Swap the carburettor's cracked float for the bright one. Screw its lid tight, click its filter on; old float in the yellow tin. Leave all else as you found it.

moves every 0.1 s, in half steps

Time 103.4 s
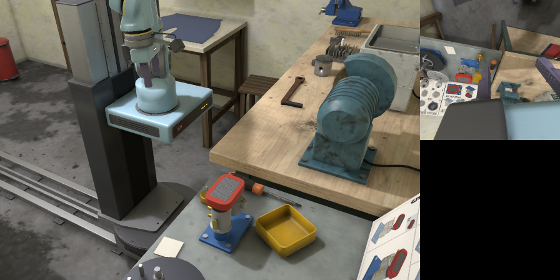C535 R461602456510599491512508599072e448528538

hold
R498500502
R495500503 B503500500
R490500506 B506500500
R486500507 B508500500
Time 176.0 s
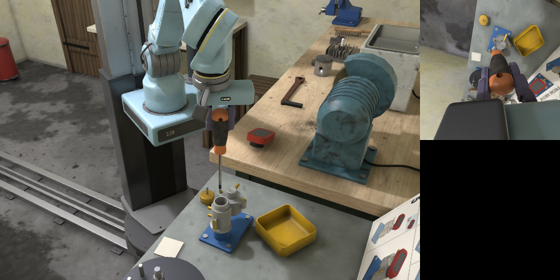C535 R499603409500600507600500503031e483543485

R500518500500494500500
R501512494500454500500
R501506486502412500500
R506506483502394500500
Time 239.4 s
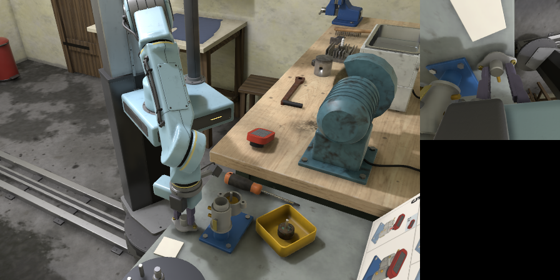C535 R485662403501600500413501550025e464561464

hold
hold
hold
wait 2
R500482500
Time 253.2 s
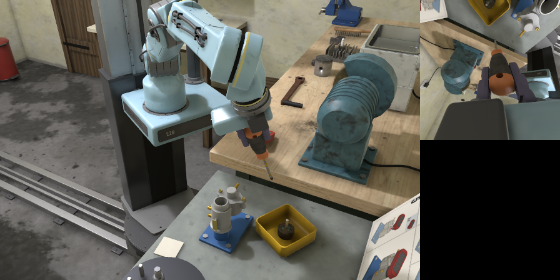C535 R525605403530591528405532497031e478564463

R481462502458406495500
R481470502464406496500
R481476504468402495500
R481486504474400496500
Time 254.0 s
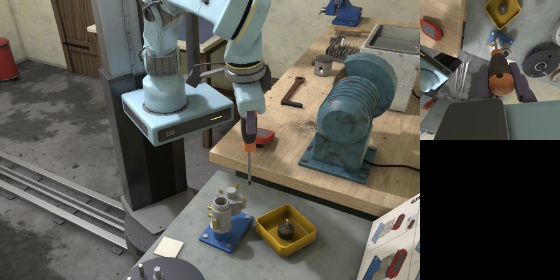C535 R516596404509599510518508402031e472555469

R483506504486396499500
R485504503488406499500
R487502503492420500500
R489504502494440501500
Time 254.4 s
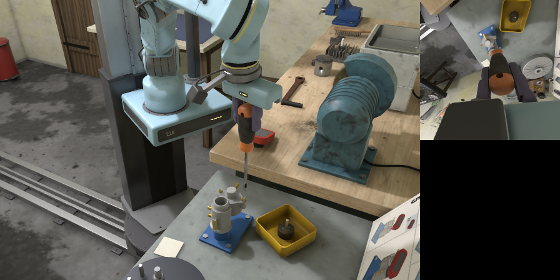C535 R513597405504600506578501437031e469552471

R494502501496462501500
R498500500498480500500
R500500500
hold
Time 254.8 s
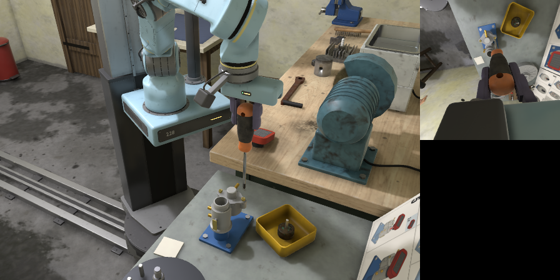C535 R512597405503600504588500453031e467552471

hold
R500502500
R500512500
R498524498
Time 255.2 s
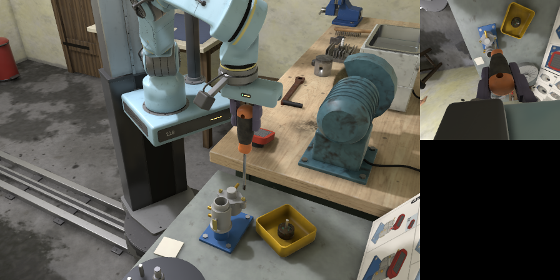C535 R512599405503600505588500453031e467552471

R498528498
R498526498
R500520500
R500514500
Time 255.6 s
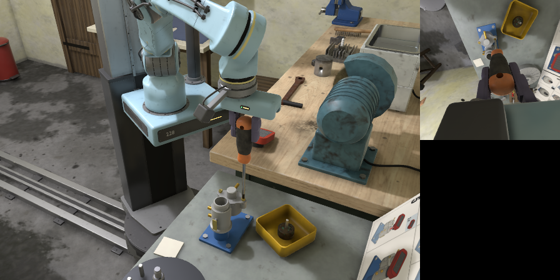C535 R512604404503600504588500453031e466552470

hold
hold
hold
R505508503502538500500
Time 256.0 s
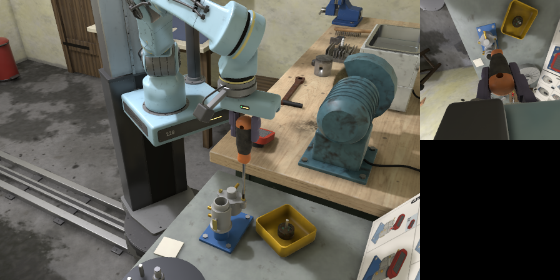C535 R512604405503600504586499449031e466552470

R508508508502578500500e513486515
R510510509502592500500
R511510507502594500500
R511510505502596500500
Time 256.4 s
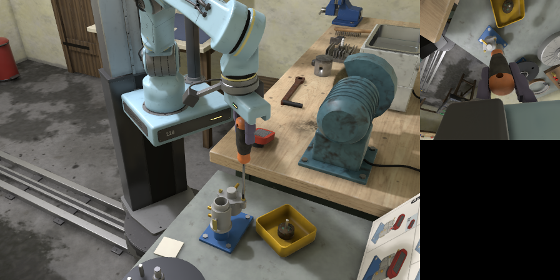C535 R514604406506600501533499406031e468549474

R514510501502596500500
R515510499502596500500
R515510497502598500500
R513510495502600500500
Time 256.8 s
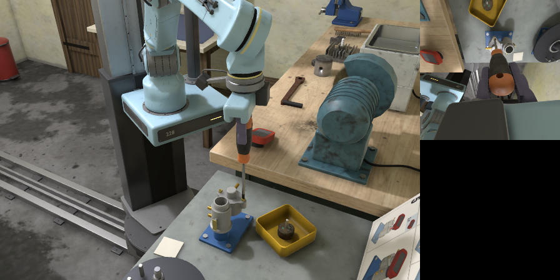C535 R517604406505600497462500408031e473547477

R514510493502602500500
R512510491502602500500
R509510488502604500500
R507510487500606500500
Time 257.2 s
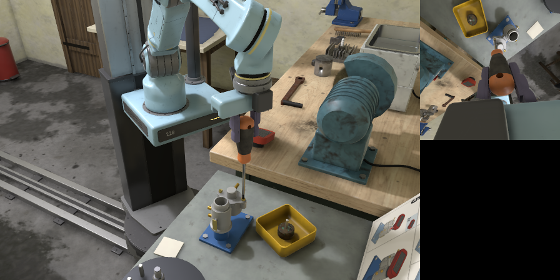C535 R519604404502600495408500461031e479547478

R505508487500606500500e524512495
R502508484500606500500
R498508483502610498500
R495508485500612500500
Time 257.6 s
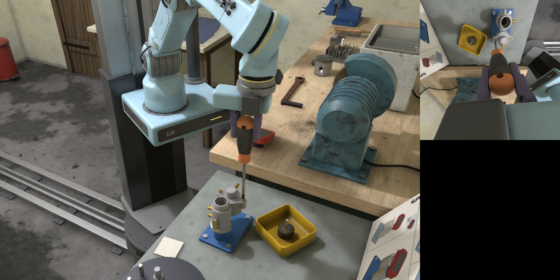C535 R519604401498600495409500541031e485550477

R493508486500616500500
R488508489500616500500
R486508491500616500500
R485508495500616500500
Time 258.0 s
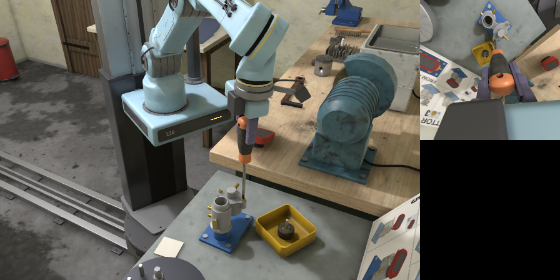C535 R517604399496600498462500593031e490554476

R484508496500618500500
R485508501500618502500
R487508505502614502500
R491500504500574502500
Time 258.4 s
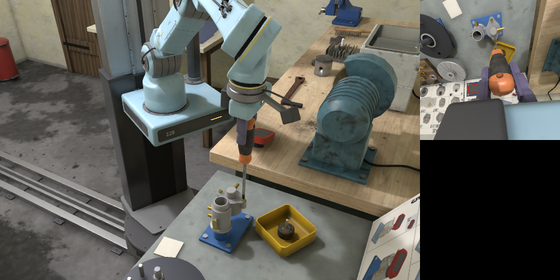C535 R513604399496600503553500585031e493555476

R496488501500520500500
R504486499500464502500
R509492496500420502500
R515498497502396500500
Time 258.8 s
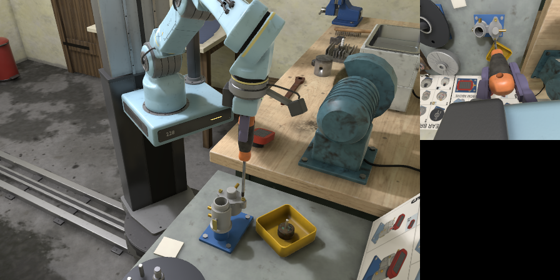C535 R514603399495600501529501596031e492555476

R515500499502388500500
R514498501500388500500
R515498505500386500500e479486503
R512498509500384500500
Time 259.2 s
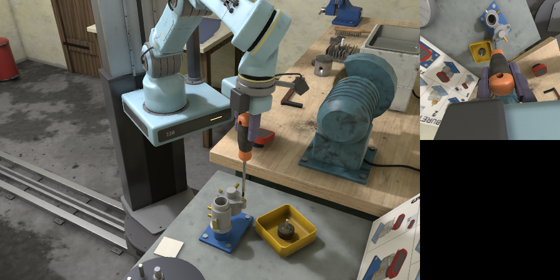C535 R518603399496600497437500578031e489553476

R510500510500384500500
R508500512500386500500
R505500513500390500500
R501498515500392500500
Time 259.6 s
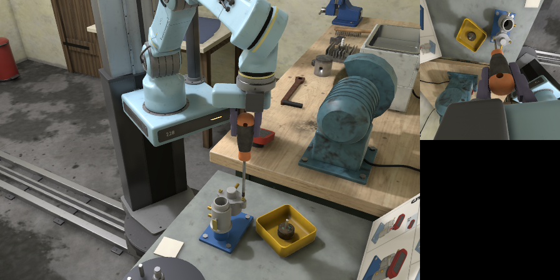C535 R519603402500600495401500513031e484550478

R499498514500396500500
R495500513500398500500
R493500513500398502500
R491498510500398500500
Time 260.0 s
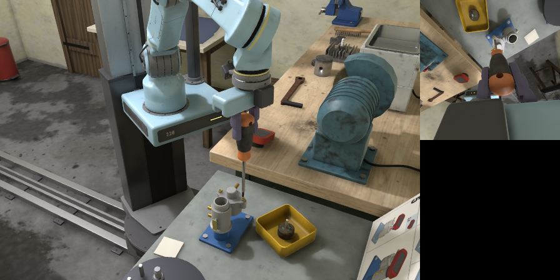C535 R518603405503600496421500438031e478547478

R490498508500400500500
R488500506500398500500
R488500506500402500500
R487500503500402500500e473506486
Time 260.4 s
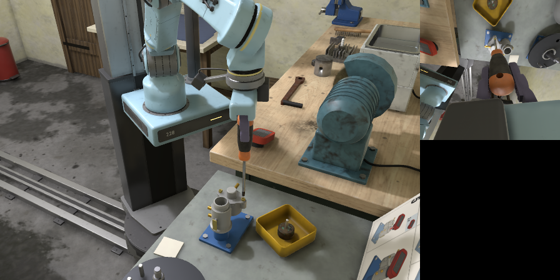C535 R516602406505600500495500400031e473547477

R486500499500404500500
R487500495500404500500
R489500495500404500500
R489502493500406500500
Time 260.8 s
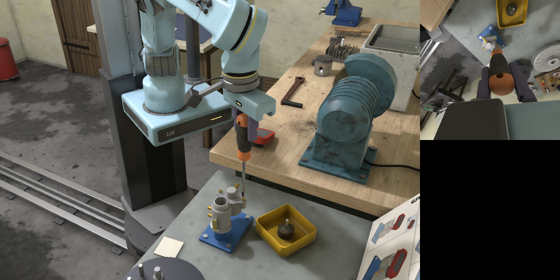C535 R513602406504600503563500423031e469549474

R490502491500408500500e479524475
R494502492500434500500e477524474
R495500495500472498500
hold
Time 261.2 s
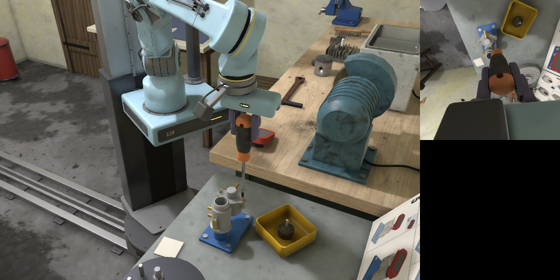C535 R512603404503600504588500453031e465553469

hold
R500502500
R502510502
R502516502500506500500
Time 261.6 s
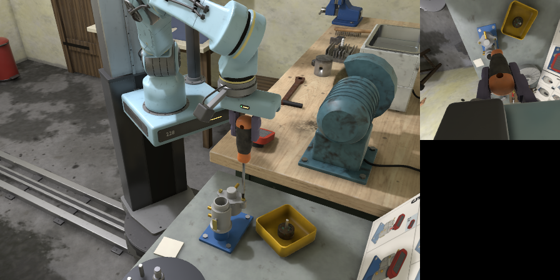C535 R512604404503600505588500453031e465553469

R505514503500538500500e515486514
R506508508502574500500e527476525
R510508509502590500500e523480524
R511508507502594500500e516486518
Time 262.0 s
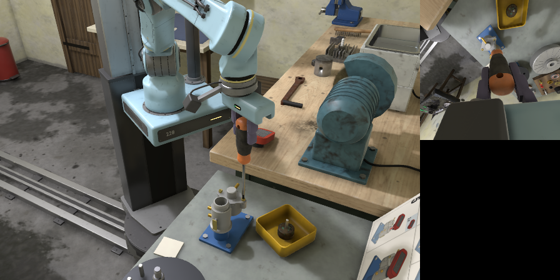C535 R513604406506600502551499414031e468549474

R511508505502598500500
R514508503502598500500
R514508501502598502500
R515508497502598502500
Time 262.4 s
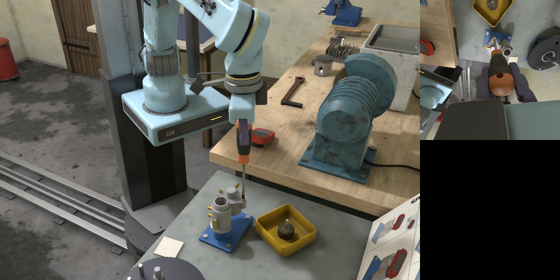C535 R516604406506600498488499401031e472546477

R513508495502600500500
R512508492502602500500
R510508492502600500500
R509508490500602500500
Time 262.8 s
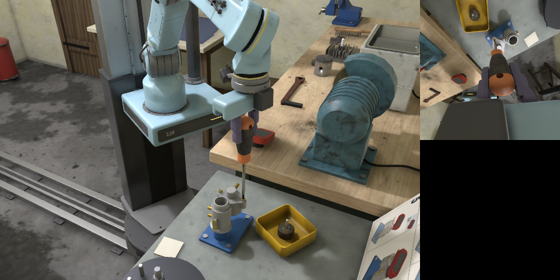C535 R518604405503600495417500444031e478546479

R507508487500606500500
R505508487502604500500
R501508486502608500500
R499508485502610500500
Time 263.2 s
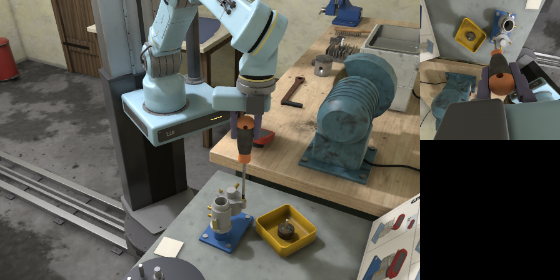C535 R519604402499600494402500520031e485549479

R495508487502614500500
R493508486500616500500
R490508490500616500500e517520488
R488508491500618500500
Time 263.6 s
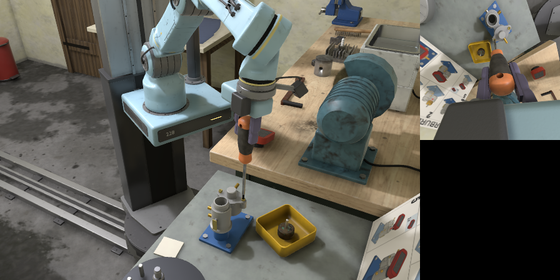C535 R517604399495600497453500588031e491553477

R485508495500618500500
R484508496500616500500
R485508501502618500500
R485508505500616500500
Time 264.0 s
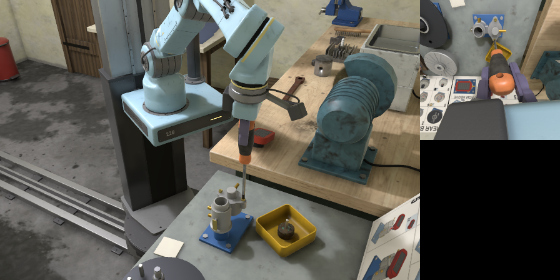C535 R514604399496600503537499593031e493556475

R491500504500574502500
R498490502502522502500
R502486498502464500500
R509490498500420500500
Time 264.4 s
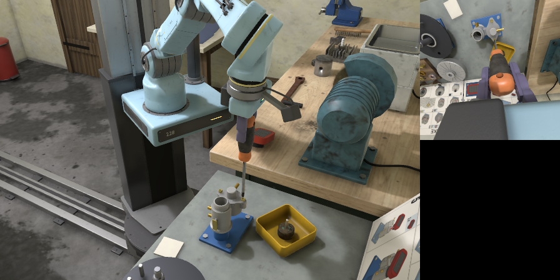C535 R514603399495600503538499592031e494556476

R513498497500396500500
R515500497500388500500
R514498501500384500500
R515498505500386500500
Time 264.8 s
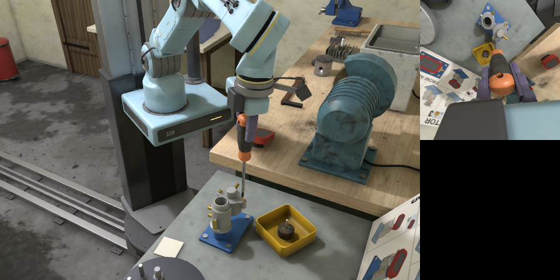C535 R516603399495600499465499594031e492555476

R514500509500386500500
R510500510500388500500
R508500512500386500500
R505498513500390502500
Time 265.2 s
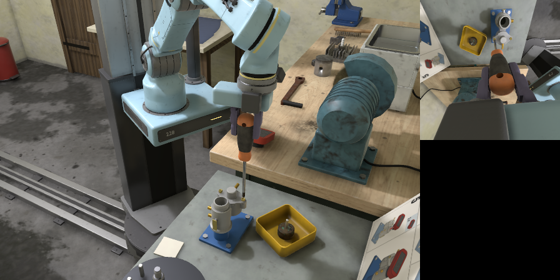C535 R519603401498600495403500523031e487550478

R501498515500392502500e466482505
R499498514500394500500
R495500513500396500500
R495500513500396500500
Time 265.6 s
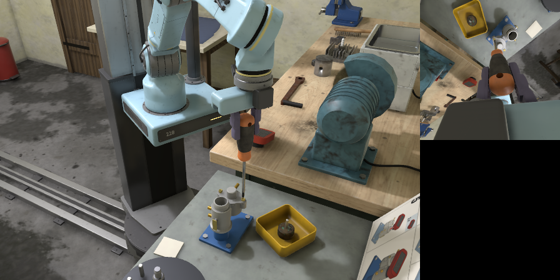C535 R519603404502600495411499454031e480547479

R491498510500396500500
R488500508500398500500
R488500508500398500500
R488500506500402500500
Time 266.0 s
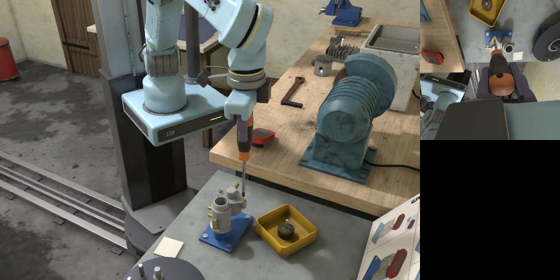C535 R517603406505600498469499405031e474546478

R487500501500404500500
R486500497500406500500
R486500497500406500500
R487500495500404500500
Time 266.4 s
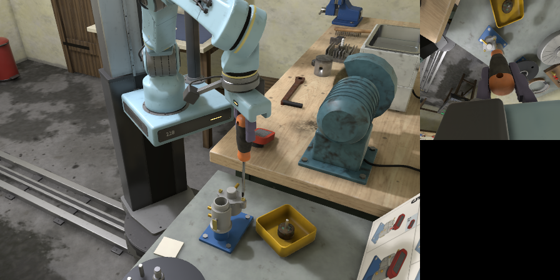C535 R514603406505600502550499413031e470548475

R489502493500404500500
R492502492500408500500e476526472
R495502495500434500500e475526474
R497500495
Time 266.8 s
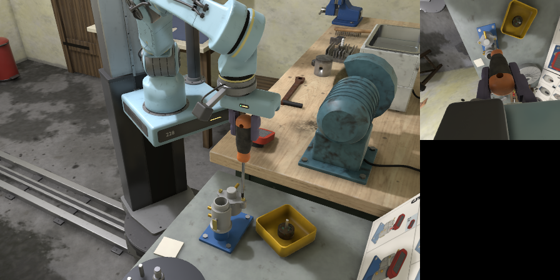C535 R512603404503600504588499452031e466552470

R502498500500496500500
hold
hold
R500506500
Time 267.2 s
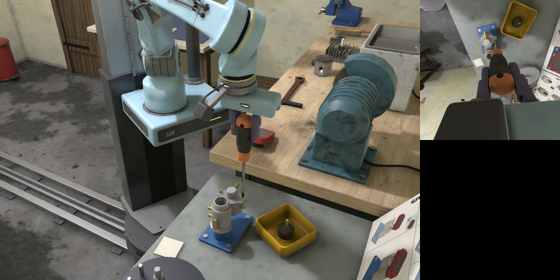C535 R512603404503600504588499453031e466553470

R500516500500500498500
R503516503502528498500e503492507
R505508507502566498500e511482517
R508508508502586500500
